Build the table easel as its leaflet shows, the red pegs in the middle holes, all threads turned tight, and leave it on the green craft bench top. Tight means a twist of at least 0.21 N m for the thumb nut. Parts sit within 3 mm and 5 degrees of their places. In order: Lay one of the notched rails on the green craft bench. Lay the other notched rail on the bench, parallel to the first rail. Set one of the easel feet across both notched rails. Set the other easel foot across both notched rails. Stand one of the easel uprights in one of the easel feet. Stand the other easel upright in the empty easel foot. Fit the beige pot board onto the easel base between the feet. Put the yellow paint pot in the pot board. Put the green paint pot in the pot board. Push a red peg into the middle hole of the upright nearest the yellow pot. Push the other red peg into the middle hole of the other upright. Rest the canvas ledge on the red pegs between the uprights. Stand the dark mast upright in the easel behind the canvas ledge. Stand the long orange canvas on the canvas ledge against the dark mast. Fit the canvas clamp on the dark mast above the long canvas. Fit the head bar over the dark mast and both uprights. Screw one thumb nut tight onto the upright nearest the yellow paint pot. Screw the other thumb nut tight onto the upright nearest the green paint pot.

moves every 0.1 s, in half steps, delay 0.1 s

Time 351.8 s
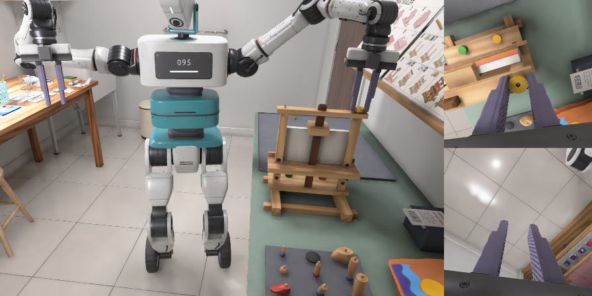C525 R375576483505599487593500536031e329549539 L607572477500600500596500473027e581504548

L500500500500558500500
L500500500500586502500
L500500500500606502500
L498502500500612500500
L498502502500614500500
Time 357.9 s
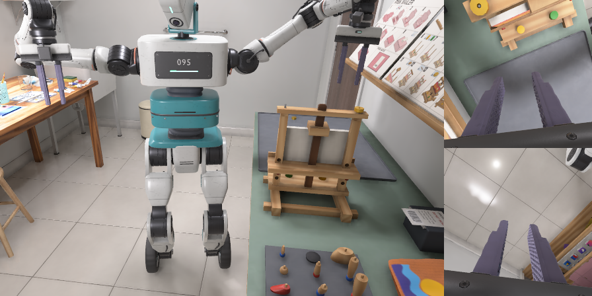C525 R374576484504599487594500535031e329549539 L606559507500600500406500535042e588511578

R498500500 B500500450
L498500499 B500500443
R499500502 L498500499 B500500444
B500500453
R500500500 B500500468
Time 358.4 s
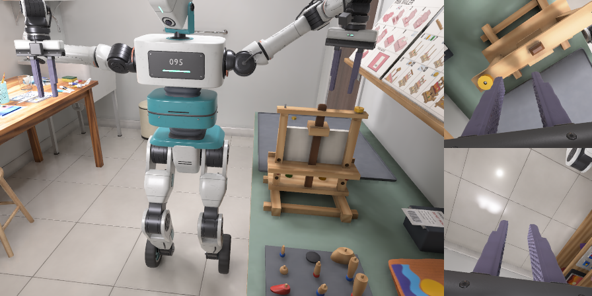C525 R357576505502599486599500514031e325550569 L589560478500600500416500554042e586510551

R501500497 L503500501 B499500486
R503500497 L503500503 B492500499
B478500502
B464500501
B452500500
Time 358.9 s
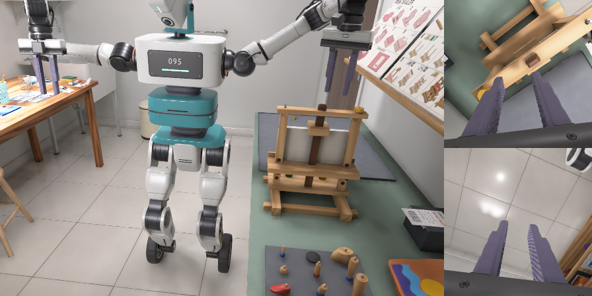C525 R357577512501599487599500512031e326549576 L588560481500600500417500556042e586511553

B445500500
B443500500
B447500500
B455500500
B466500500
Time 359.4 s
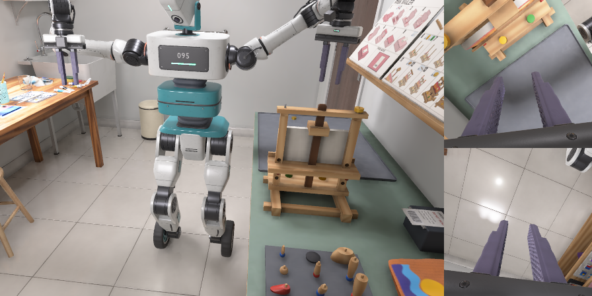C525 R361576545501599486599500512031e331549610 L592559514500600499417500556042e591511586

B480500500
B494500502
B501500507
B502500516
B501500526
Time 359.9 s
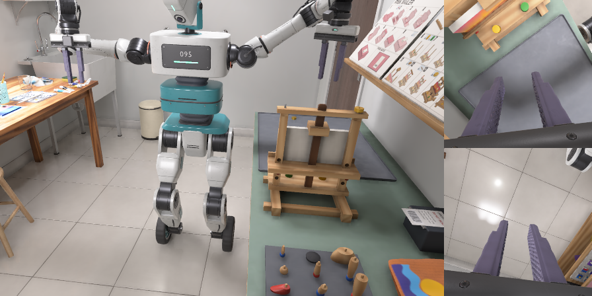C525 R363576547502599486599500514031e331549614 L594560520500600500416500555042e592511593

L502498504 B500500536
L503500501 B499500544
R501500497 B499500552
L501500502 B500500559
L501500502 B500500565
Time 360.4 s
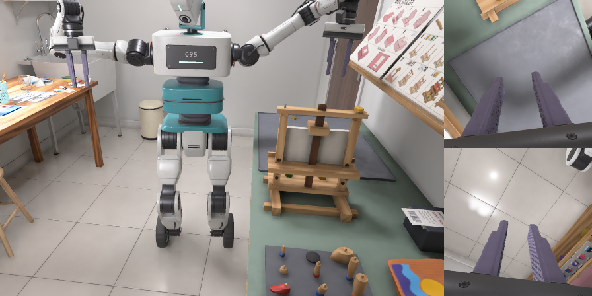C525 R375576531504599487596500530031e333549593 L608559542500600500409500540042e594511611

B500500570
L500500502 B500500574
B500500577
B500500578
B500500578
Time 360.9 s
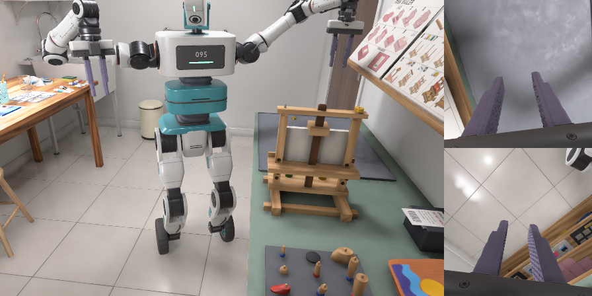C525 R406576505508599489582500558031e347549549 L624560588500600499401500510042e588511652

B500500578
B500500576
B500500572
B500500568
R500500500 B500500563
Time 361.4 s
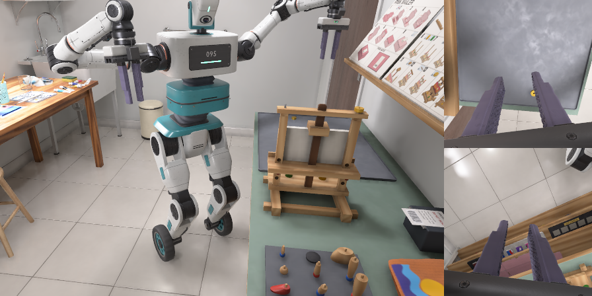C525 R436576493510599491564500577031e366549522 L625560629500600499401500484042e576511679

B500500556
B500500549
L501500498 B500500541
B500500532
R498500499 B500500523
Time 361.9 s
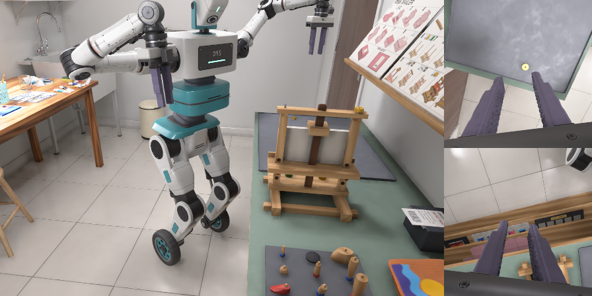C525 R460576488512599493548500588031e387549502 L619560659500600499406500465042e560511699

B500500513
R497500501 L499500497
hold
hold
hold
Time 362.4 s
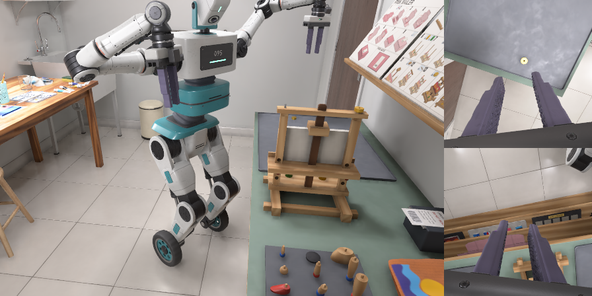C525 R464576488512599494545500589031e392549499 L618560663500600500407500462042e556511703

L498520503500496500505
L494542506500492500509
L492566509500486500500
L490586513500480500514
L486604515500476500500
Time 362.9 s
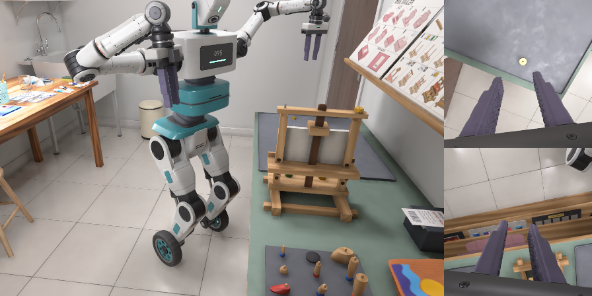C525 R464576488512599494545500589031e392549499 L616574665500600500412500453056e555516708

L485616517500474500500
L485620517500474500500e485514517
L483620516500474500500
L482620517500474500500
L483618520500474500500
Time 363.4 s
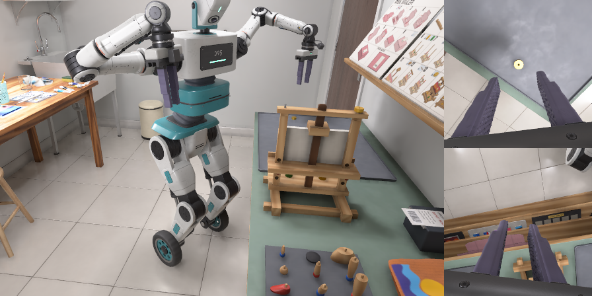C525 R464576488512599494545500589031e392549499 L612603669500600500425500434056e552521712

L484612518500476500500
L486602515500478500500
L489584510500484500500
L493566508501490498500
L497548505501494498500
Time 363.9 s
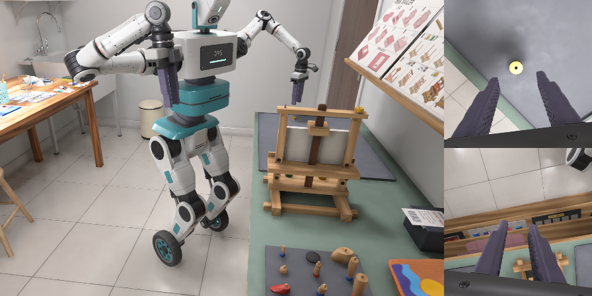C525 R464576488512599494545500589031e392549499 L608633673500600500440500420056e557526712

L499534502
L502518501
hold
L500498500
hold
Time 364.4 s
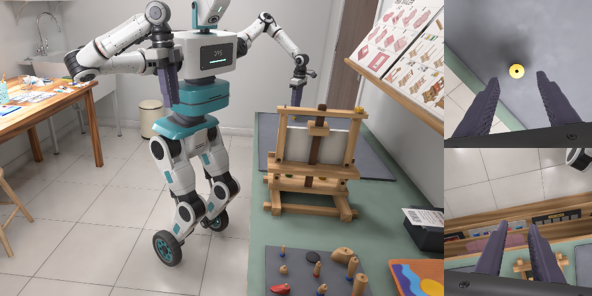C525 R464576488512599493545500589031e392549499 L608638674500600500441500420056e559528711

hold
hold
L502518501
L503536502
L503544502
L502544501
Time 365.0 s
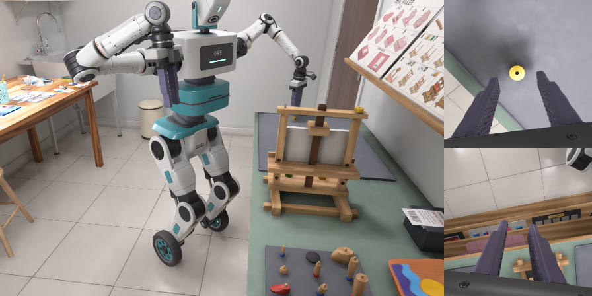C525 R464576488512599493545500589031e392549499 L608641674500600500441500420056e561530711

L500540500
L500536500
L499528502
L500518500
L500508500
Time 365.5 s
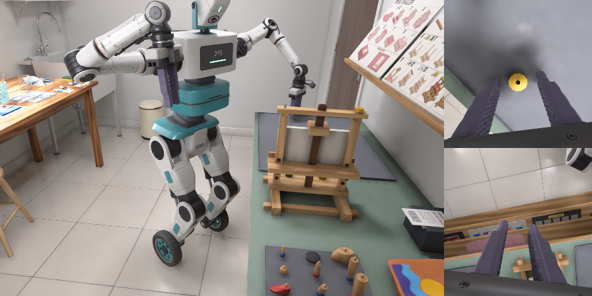C525 R464576488512599493545500589031e392549499 L609652674500600500441500420056e565536710

hold
hold
L500500500500500500460
L500500500500500500460
L500500500500500500460
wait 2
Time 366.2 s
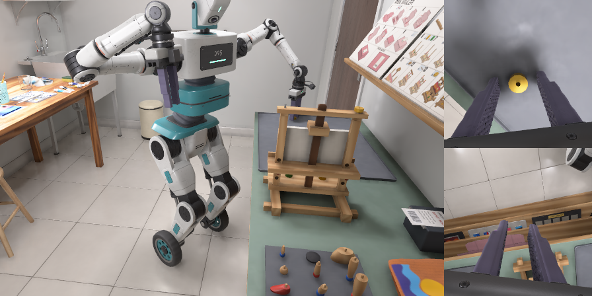C525 R464576488512599493545500589031e392549499 L609653674500600500441500420048e565536710

L500500500500500500463
hold
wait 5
L500484500
L499466497
L498450492500498500500
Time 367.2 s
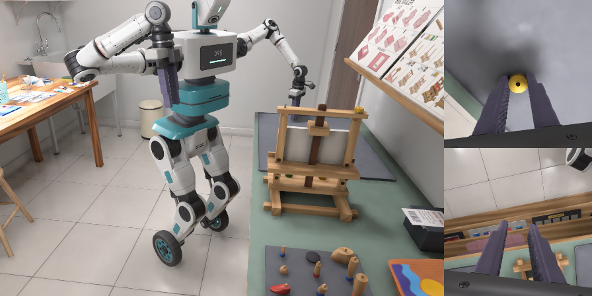C525 R464576488512599493545500589031e392549499 L609651674500600500441500420026e564534711

L494440482500492500500
L485434463500484500500
L476430443499478502500
L472424427499472502500e492492502
L468420417499468502500
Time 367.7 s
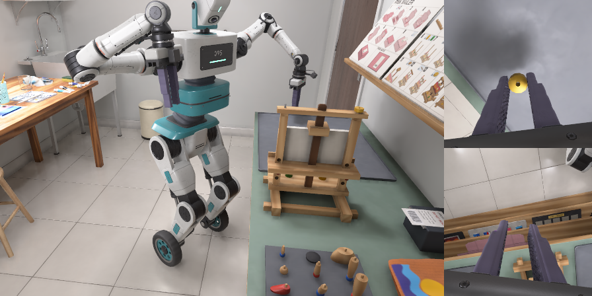C525 R464576488512599493545500589031e392549499 L605635666500600500450500413026e560527711

L467420412499466502500
L468422415499466502500
L472434427499472502500
L478446440499476502500e537548490
L481452446500478500500e546568486
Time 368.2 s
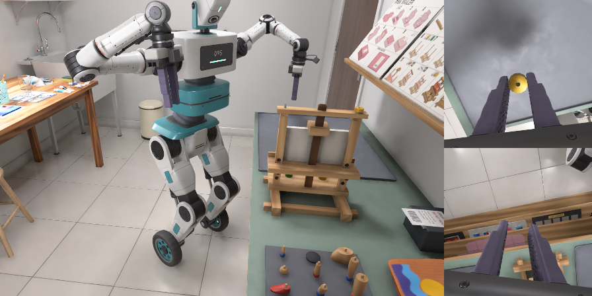C525 R464576488512599493545500589031e392549499 L597613644500600500478500403026e564531709

L482456452500482500500e544552478
L484462460499484502500e526498476
L487464464499484502500
L488464462498486499500
L487464459498486499500
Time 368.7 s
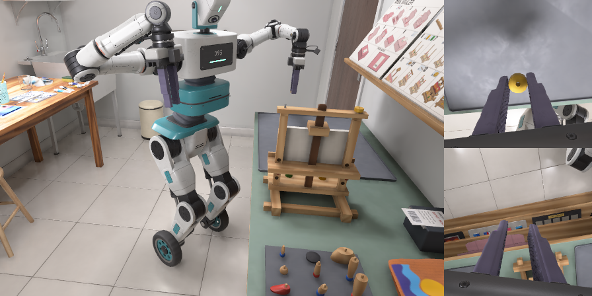C525 R464576488512599493545500589031e392549499 L592601631500600501497501400026e572530702

L485460456497484501500
L484460457499484502500
L488470467500488500500
L493480477498492499500
hold
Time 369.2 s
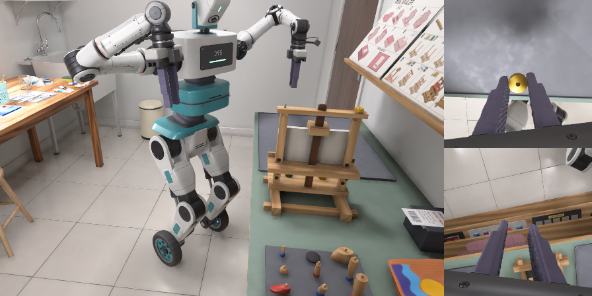C525 R464576488512599493545500589031e392549499 L588592621500600501509501400026e572517693

hold
hold
L500500500
B500500498
B500500492
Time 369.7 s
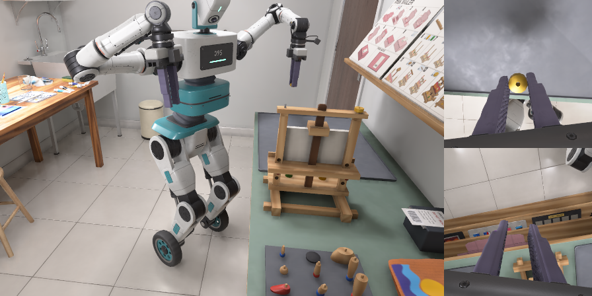C525 R464576488512599493545500589031e392549499 L588591619500600500511500401026e572516693

B500500482
B500500472
R498500499 B500500463
R497500501 B500500454
L499500497 B500500446
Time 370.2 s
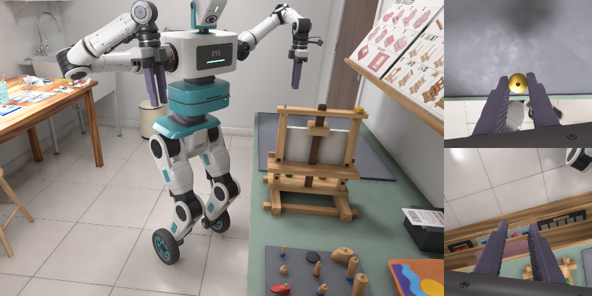C525 R451576489511599492554500584031e383549506 L588591608500600500501500400026e578516684

B500500439
R498500499 B500500434
B500500429
B500500425
B500500422
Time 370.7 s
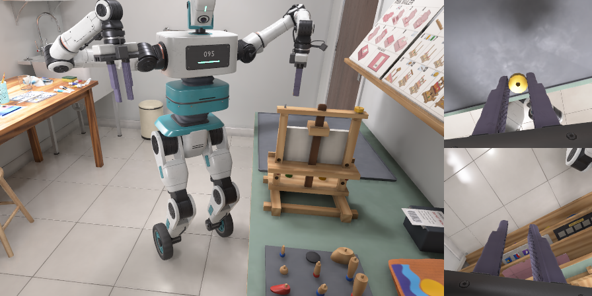C525 R417576500509599489575500566031e355550537 L581591575500600500473500404026e594515648

B500500421
B500500422
B500500424
B500500426
B500500430
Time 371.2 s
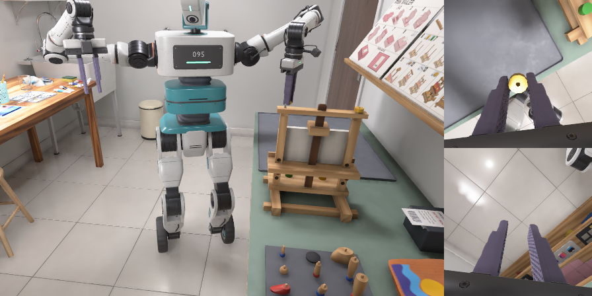C525 R388576518506599487590500543031e339550567 L567591546500600500448500415026e598515618

B500500435
B500500441
B500500448
B500500457
R502500499 B500500466
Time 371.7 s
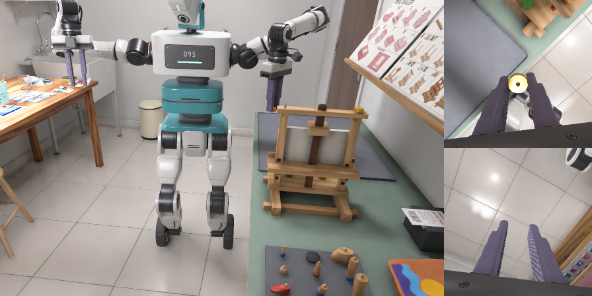C525 R368576540503599486598500522031e332550599 L549591526500600500430500429026e595515586

B500500474
L503500501 B500500484
R501500497 B500500494
hold
hold
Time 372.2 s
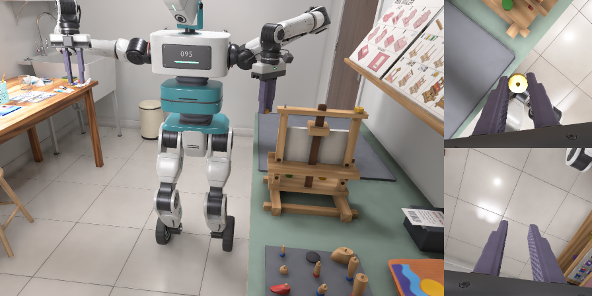C525 R364576546502599486599500515031e331549611 L543591521500600500425500434026e593516576

hold
hold
L506484498500492500500
L510468493500482500500
L516448491500472500500
L522432486500462500500
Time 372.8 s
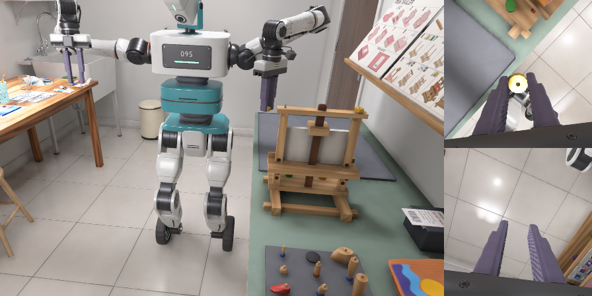C525 R364576546502599486599500515031e331549611 L544588520500600500430500429026e593515577

L528416484500452500500
L531406480502446499500
L532404473502446499500
L528410459499448498500e460458489
L516434432499462498500
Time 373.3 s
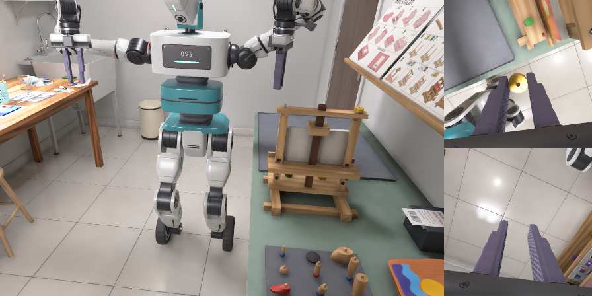C525 R364576546502599486599500515031e331549611 L552562514500600500473500404026e584503580

L504462404500476500500
L494488396e456496412
L492504405e466514417
L495512424497500499500e476522430
L494514441e483522446
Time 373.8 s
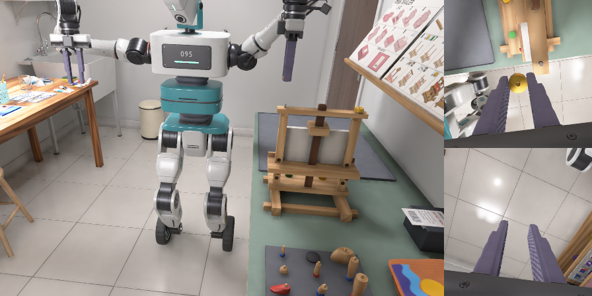C525 R364576546502599486599500515031e331549611 L552555490500600501489501401026e572502559

L498520464
L499522483
L499514494
hold
hold
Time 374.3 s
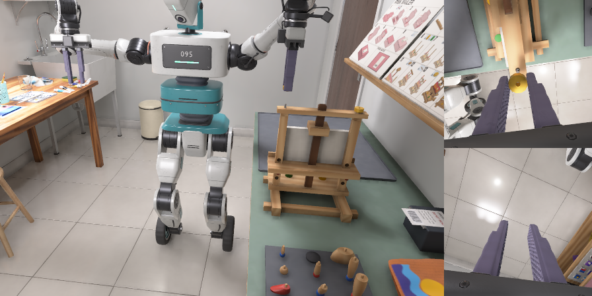C525 R364576546502599486599500515031e331549611 L552559483500600500489500401026e571504554

hold
L504506500502500499500
L506514499
L504522500
L500528500
L500528500
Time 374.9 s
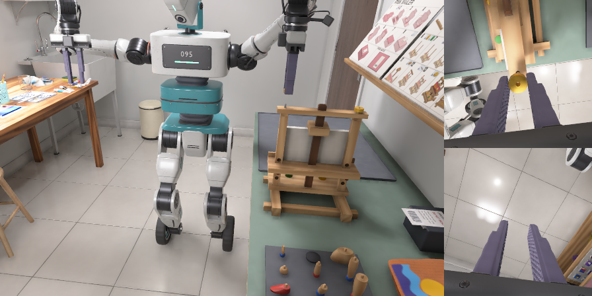C525 R364576546502599486599500515031e331549611 L553563483501600500488501401026e572505554

L500524500
L500516500
L500510500
L500506500
L500504500
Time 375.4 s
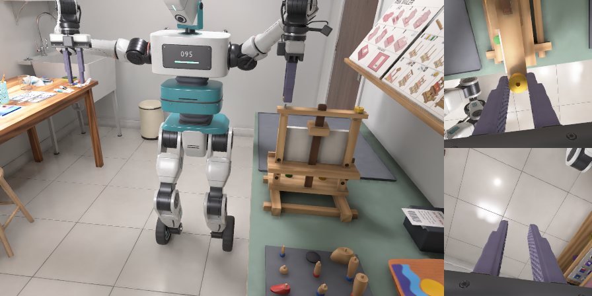C525 R364576546502599486599500515031e331549611 L552568483501600500488501401026e573506554

hold
L500502500
L501502502
L501502502
L500502500
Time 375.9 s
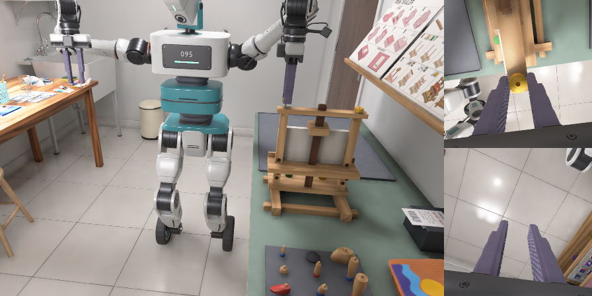C525 R364576546502599486599500515031e331549611 L552569483501600501489501401026e573506554

L500504500
hold
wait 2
L500502500
L500506500
hold
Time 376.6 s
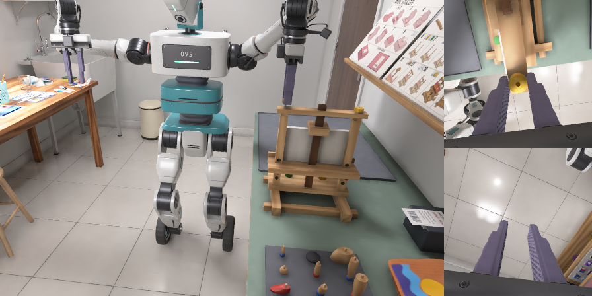C525 R364576546502599486599500515031e331549611 L552569483501600500489500401026e574506554

L500508500502504499500
L500508500502528499500
L500510500502556499500
L500510500502584499500
L500510500503604501500e517524493
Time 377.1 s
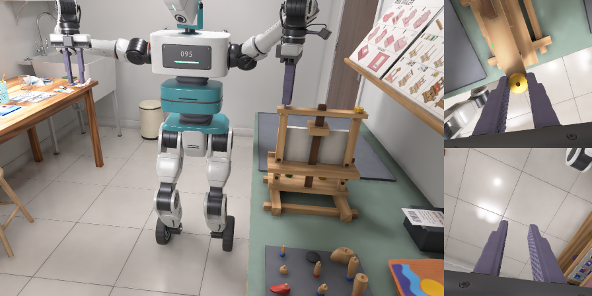C525 R364576546502599486599500515031e331549611 L552569483501600500460501408026e574507554

L500510500503610501500e518526492
L500510500503612501500e515522494
L501510502503612501500e513518494
L501510502503612501500e511518495
L503510501502612499500e510518493
